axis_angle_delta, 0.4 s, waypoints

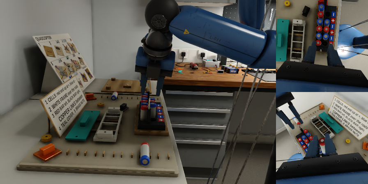R 432 -70 196, 48 65 -59, 85 -51 12, 20. L 405 83 143, 5 -47 -88, -99 8 -10, 33. Base. Camera 430 685 312, 2 -96 -29, -100 -3 3

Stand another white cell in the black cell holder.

right position: -3.7 2.6 -0.7; rotation: 0.81 -0.22 -0.55 20.5; gripper: 0.0
left position: 0.9 6.2 -1.8; rotation: 0.99 0.10 0.01 28.6
base: 0.0 0.0 0.0
